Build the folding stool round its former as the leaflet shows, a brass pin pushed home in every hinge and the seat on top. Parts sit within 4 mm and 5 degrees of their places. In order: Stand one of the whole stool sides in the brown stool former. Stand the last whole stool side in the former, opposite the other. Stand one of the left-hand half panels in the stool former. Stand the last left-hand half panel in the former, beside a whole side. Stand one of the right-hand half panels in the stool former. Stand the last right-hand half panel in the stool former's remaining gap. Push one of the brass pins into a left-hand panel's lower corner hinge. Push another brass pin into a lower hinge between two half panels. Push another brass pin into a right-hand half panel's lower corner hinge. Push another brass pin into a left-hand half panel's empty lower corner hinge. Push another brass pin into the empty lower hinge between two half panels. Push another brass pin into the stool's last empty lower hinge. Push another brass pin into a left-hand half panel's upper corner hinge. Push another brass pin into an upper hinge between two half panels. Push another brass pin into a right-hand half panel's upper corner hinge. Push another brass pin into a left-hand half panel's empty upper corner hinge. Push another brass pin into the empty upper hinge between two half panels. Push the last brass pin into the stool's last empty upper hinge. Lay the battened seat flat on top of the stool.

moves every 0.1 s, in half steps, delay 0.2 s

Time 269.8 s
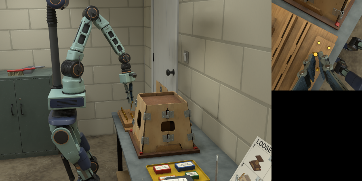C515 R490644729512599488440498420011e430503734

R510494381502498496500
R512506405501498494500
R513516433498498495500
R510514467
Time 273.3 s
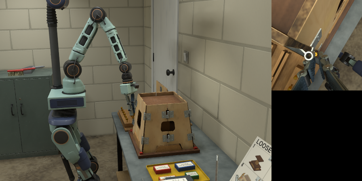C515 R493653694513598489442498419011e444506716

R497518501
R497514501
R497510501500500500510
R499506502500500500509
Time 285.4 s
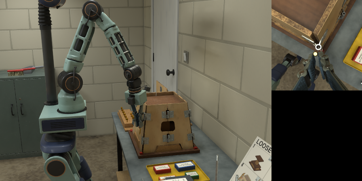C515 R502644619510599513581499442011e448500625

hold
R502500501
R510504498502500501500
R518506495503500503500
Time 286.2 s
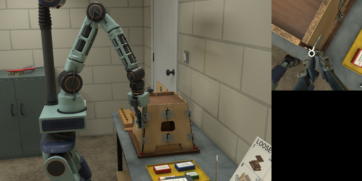C515 R506645618509599514581501442011e454503626

R498508499
R498508499
R499506497
hold
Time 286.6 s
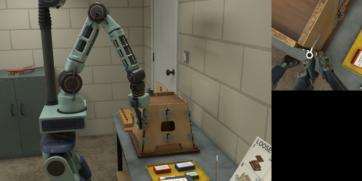C515 R506647618509599514581501442011e455503625

R500500500
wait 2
R500506500
R498514499e514508504
R499516497e516508503
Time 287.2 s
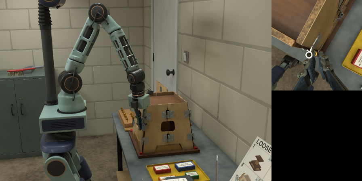C515 R506647618509599514581501442011e456504625

R498514499e513508499
R499512497e512506497
R499514497e512506497
Re510506498
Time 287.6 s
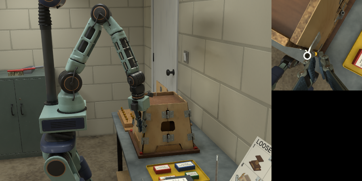C515 R505651617509599514581501442011e459505625

hold
hold
hold
R498510499
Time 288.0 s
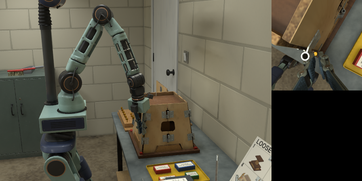C515 R505652617509599514581501442011e460506625

R497520497
R497522497
R497520497
R499516497
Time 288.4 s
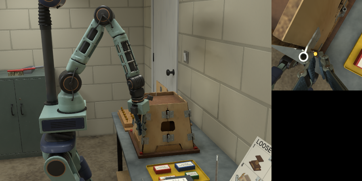C515 R505655617509599514581501442011e462507624

R499512497500500500510
R498506499500500500509
hold
hold
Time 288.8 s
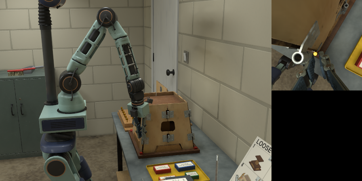C515 R504658616509599514581501442020e466509623

R499494497
R490472493503502503500
R478450495504508506500
R459440517509524515500
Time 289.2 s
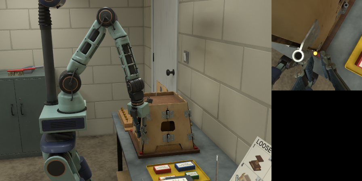C515 R504656616509598515581502441020e463507623

R445442550511538525500
R452450586509538524500
R467460612503530519503
R478470626499524513500e447490540
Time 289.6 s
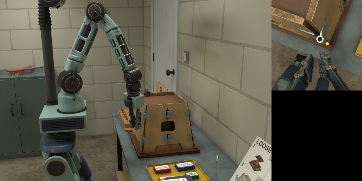C515 R495644622501598520567514427020e453502625

R484476633495520506503
R484484633493520501500
R483492629492520499500
R478502631491522496500
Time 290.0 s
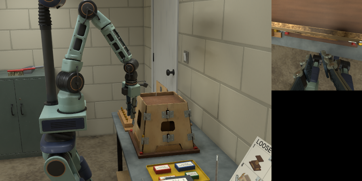C515 R490638653498599516551515415025e438499635

R478510631490524493504e465518577
R481518630489526491500
R485524629492524488500
R492532630494522484500
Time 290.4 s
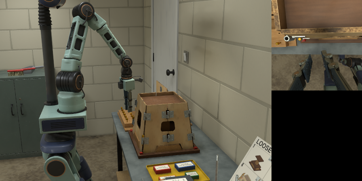C515 R486640682505600507536505407029e431503652

R498538626497522483500
R504542627500520480500
R509544625503518479500e446580594
R513548622507516479500e448590586
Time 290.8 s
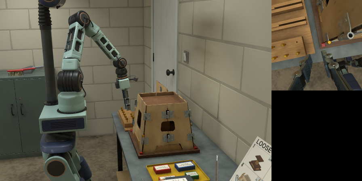C515 R485647706516599501522497403029e423512669

R516554615510516478500e455594576
R515556584507512484500
R510554551505506489500
R507534523505504494500
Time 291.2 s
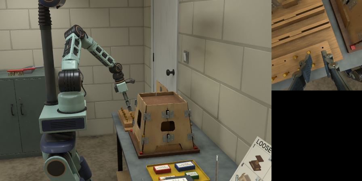C515 R487659733532595501509498400029e411537691

hold
hold
hold
hold
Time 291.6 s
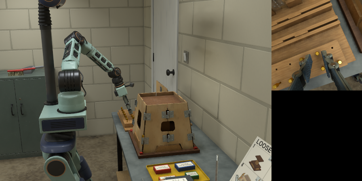C515 R488664736535594502507500400029e410541694

hold
R502514501
R503530499
R503536499
R501532498500500500472
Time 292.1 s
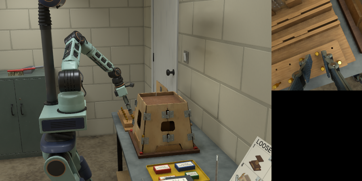C515 R488665736534594503508500400029e410542694

R500520500
hold
hold
hold
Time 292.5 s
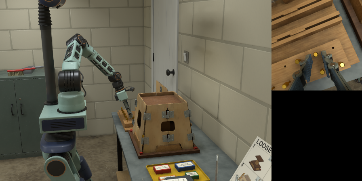C515 R488671736534594502508500400023e412545696

hold
R500494500
R498468499
R498438495499498502500
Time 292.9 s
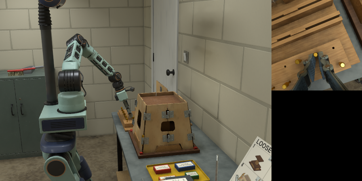C515 R488671736534594503508500400011e412545696

R498416475497490507500
R499410449492482514500
R501412421488474521500
R497418404488468527500e554410419
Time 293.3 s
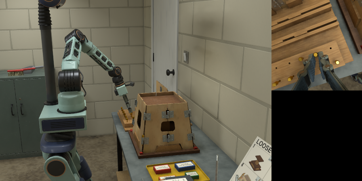C515 R488660734533595503511500401011e412536691

R496420397489464530500
R496420393489464528500
R499422392490464526500
R501424391491464525500
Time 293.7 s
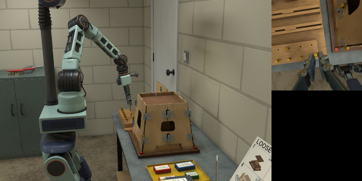C515 R487641715515599502534497406011e422516673

R506426389494464524500
R513428389495466522500
R523432387496466518500e513476438
R531434389498466514500e510482445
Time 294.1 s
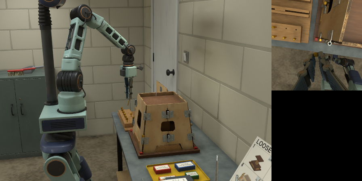C515 R488624692497600499558501419011e429503653

R536438387501468513500e513486451
R543442386501468512500
R549448386500466509500
R553454388501466507500
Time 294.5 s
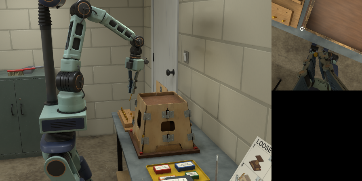C515 R494609668487599497576508435011e431499639

R557464388503468503500
R565474385504466502500
R572494390507464499500
R576518400510464493500e557520506
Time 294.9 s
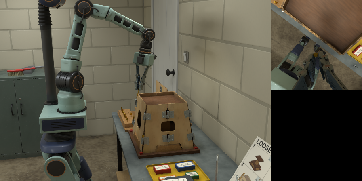C515 R507599640482598495590514459011e439499633

R576550416513464491500e567526506
R575578437518464489500e579532501
R570602461521466488500
R561614482522472486500
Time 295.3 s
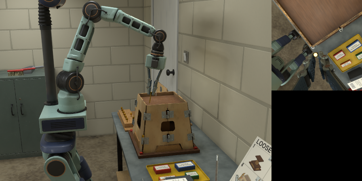C515 R520603621485599499597515483011e449502634

R552620497521476483500
R545620507520478485500
R530604516517484488500e559544485
R518576519510490492500
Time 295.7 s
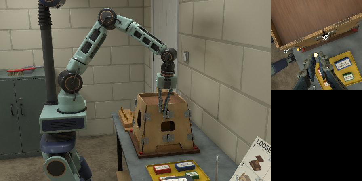C515 R535630616492599515599506510011e472514629

R507540514
R503514508502500496500
R501502503501500498500
hold
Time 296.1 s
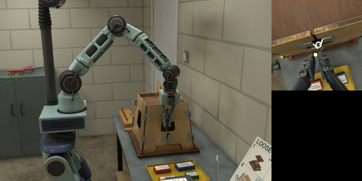C515 R538643618495598521599501517011e477519628

R501500503
R507504510
R514508517501500503500
R514508517
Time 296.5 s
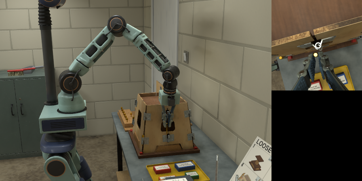C515 R538644619496598521599500516011e478519628

R511506514
R504506506500500500500
R502508501
R501508498
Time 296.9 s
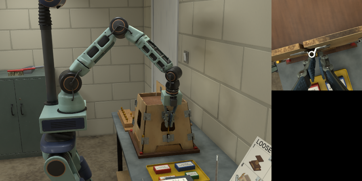C515 R541645622495598521599502517011e479521630

R501508498
R501506498
hold
hold
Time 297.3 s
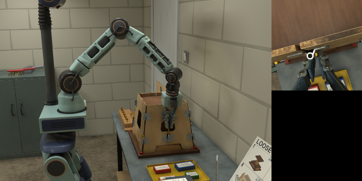C515 R541647622495598521599502517011e480522629

hold
R498508499
R498514499
R499516497
R501514498
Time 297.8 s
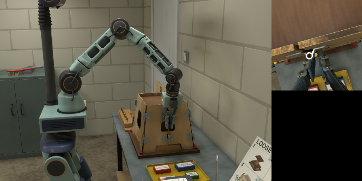C515 R541648622495598521599502517011e481523629

R501514498
R501512498
R499508497
hold
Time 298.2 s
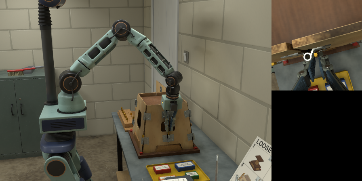C515 R541651621495598521599502517011e483525629

hold
hold
R501510498
R501520498
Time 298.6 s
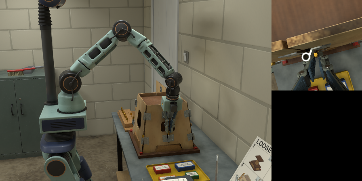C515 R541652621495598521599501517011e483525629

R501524498
R501520498
R501514498
R501510498500500500510
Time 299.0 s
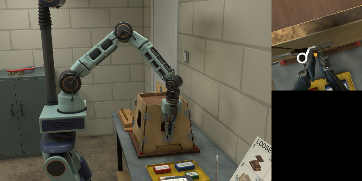C515 R541656621495598521599502517011e485527628

R500506500500500500509
R500502500
hold
R499494497
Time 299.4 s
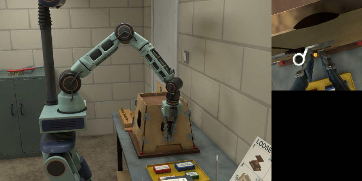C515 R541658621495598521599502517020e486528628

R500468489e488486503
R501436478e473470501
R496402479501500498500e456452495
R493380481
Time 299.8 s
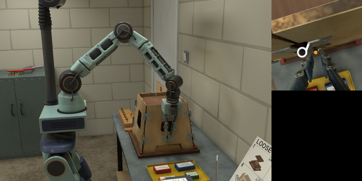C515 R541653619495598521599502517020e485527628

R488370492501500498500
R484372506
R475378530502498501500
R470394557504496502503
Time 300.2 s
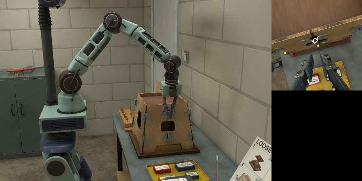C515 R540627616497598522599499516020e473515626

R465424587505494502500e440468517
R462456612506492505500
R460482627506492505500
R460494631506492505500
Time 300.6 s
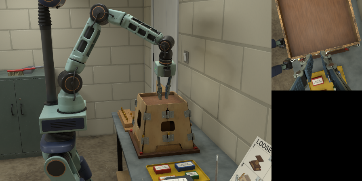C515 R532606634496597525598499520023e455504629

R459500629506494505500
R461502629507494503504
R462502628507494503500e484500530
R457504628507494503500e489504534
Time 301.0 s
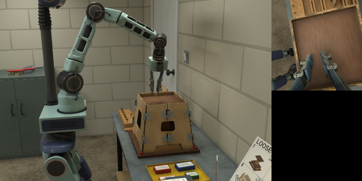C515 R524606659492596528597501524024e450502632

R458514626505494502500
R460522622505494502503
R459538620504494502500
R460554613504494502500
